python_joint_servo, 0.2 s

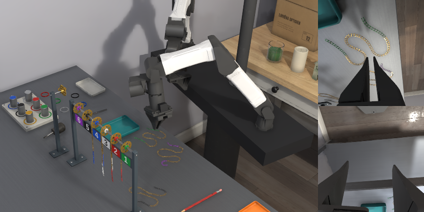R joints 51 27 76 75 91 51, 270 8 953, 4 1 -100, 0 100 1, 75. L joints 22 41 66 80 106 112, 466 147 894, 0 30 -95, -100 1 0, 8. Camera 1196 1385 1982, -42 -71 -57, -87 50 3
right.servo_j([0.890, 0.470, 1.328, 1.314, 1.594, 0.891])
right.gripper.move(0.075)
left.servo_j([0.381, 0.723, 1.146, 1.391, 1.854, 1.959])
left.gripper.move(0.008)

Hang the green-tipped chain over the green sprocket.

left.servo_j([0.381, 0.723, 1.161, 1.372, 1.854, 1.960])
left.gripper.move(0.015)
